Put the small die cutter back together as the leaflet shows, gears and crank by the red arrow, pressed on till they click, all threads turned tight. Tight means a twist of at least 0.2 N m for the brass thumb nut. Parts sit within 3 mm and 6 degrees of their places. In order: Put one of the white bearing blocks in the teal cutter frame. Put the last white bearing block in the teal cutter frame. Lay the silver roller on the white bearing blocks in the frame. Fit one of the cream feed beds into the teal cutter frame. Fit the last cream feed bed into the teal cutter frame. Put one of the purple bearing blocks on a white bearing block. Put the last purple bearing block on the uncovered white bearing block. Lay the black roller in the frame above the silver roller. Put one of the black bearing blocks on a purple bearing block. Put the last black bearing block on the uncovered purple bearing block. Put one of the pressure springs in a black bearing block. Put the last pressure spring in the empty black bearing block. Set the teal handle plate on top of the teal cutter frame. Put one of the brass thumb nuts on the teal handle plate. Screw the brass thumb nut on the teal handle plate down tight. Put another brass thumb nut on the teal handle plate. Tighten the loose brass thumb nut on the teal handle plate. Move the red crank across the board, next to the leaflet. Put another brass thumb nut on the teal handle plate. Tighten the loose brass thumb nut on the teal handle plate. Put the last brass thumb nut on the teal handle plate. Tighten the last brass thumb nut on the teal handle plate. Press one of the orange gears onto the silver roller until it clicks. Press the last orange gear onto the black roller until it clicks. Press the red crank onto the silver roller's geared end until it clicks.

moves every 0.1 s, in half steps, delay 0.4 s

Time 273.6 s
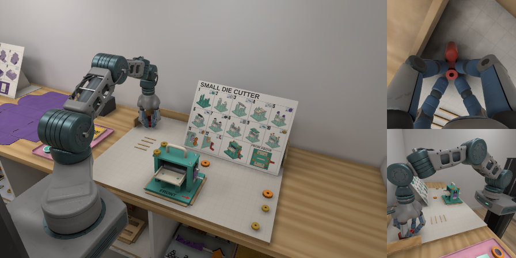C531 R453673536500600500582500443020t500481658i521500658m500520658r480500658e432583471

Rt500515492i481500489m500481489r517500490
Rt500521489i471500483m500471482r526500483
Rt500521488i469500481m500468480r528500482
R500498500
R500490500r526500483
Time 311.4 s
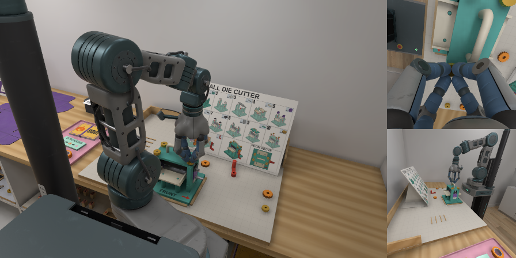C531 R503636424501600501575499566009t500486658i514500658m500514658r486500658e463544370

R500500500499376498500
R499500498500376500500
R503500501500376500500
R503502501499376498500
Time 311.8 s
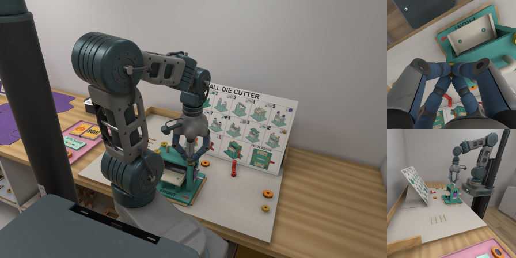C531 R503636424500600500496500600009t500486658i514500658m500514658r486500658e463544369

R499500498499376498500
R499500498499378498500
R500500500500376500500
R500502500500384500500
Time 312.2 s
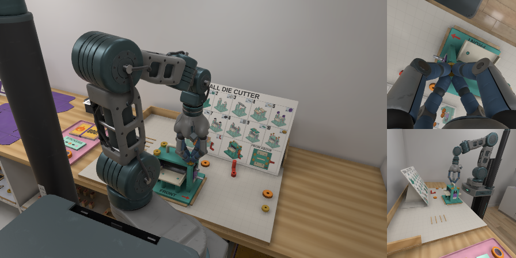C531 R503636424500600500419500559009t500486658i514500658m500514658r486500658e463544370

R500510500499426498500
R500516500499480498500
R500512500500544500500
R500510500501596502500
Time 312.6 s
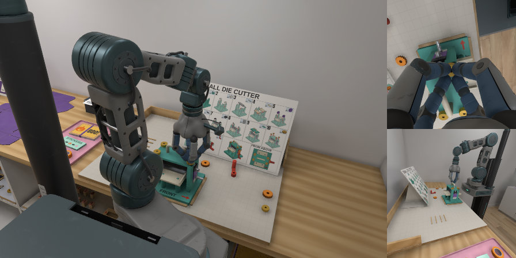C531 R503636424501600500403501474009t500486658i514500658m500514658r486500658e463544369

R500510500501622502500
R500510500500626500500i499500500
R500510500498626501500
R500510500499626503500
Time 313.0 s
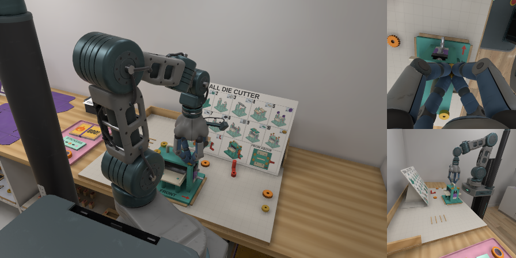C531 R503637424501600501411501455009t500486658i514500658m500514658r486500658e464544370

R500510500501628502500t500500499m500499500
R499510498501628502500
R499510498501626502500
R499510498499626503500t500501500m500500499r500500499
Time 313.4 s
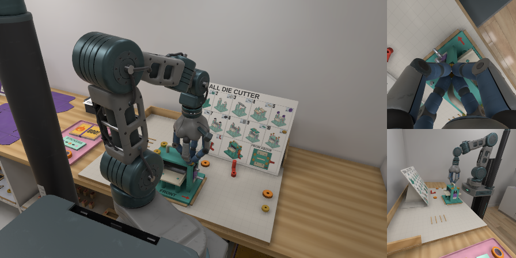C531 R503637424502600500408501539009t500486658i514500658m500514658r486500658e464544370

R499510498499626503500
R499510498501628502500
R499510498500628500500t500500501m500499500
R499510498500626500500t500501500i496500499m500497499r503500499
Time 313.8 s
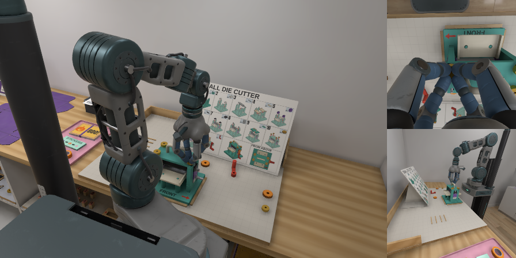C531 R503637424501600501473500596009t500486657i514500657m500514658r486500658e464544370

R500510500501626502500t500504498i492500496m500492496r507500497
R500510500501626502500t500505497i490500495m500491495r508500496
R500510500501626502500t500504498i492500496m500493497r506500497
R499510498500628500500
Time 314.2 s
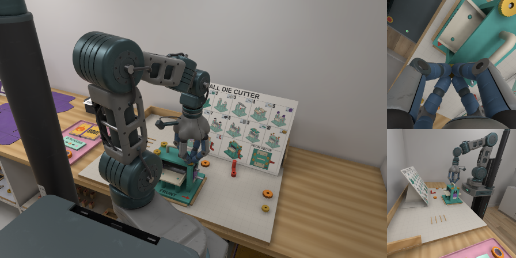C531 R503637424501600501559499581008t500487657i514500657m500514657r486500657e464544370

R499510498500628500500i492500496m500492496r508500496
R499510498500626500500t500504498
R499510498501626502500
R499510498501626502500
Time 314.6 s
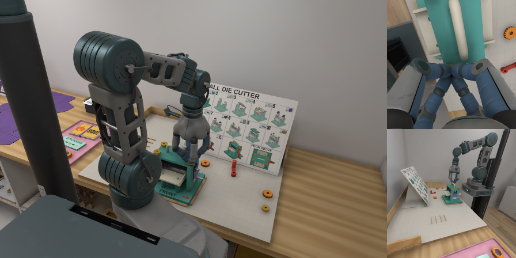C531 R503637424501600500600499505006t500488656i512500656m500512656r487500656e464544370

R499510498501626502500
R499510498500618500500
R499510498500578500500
hold
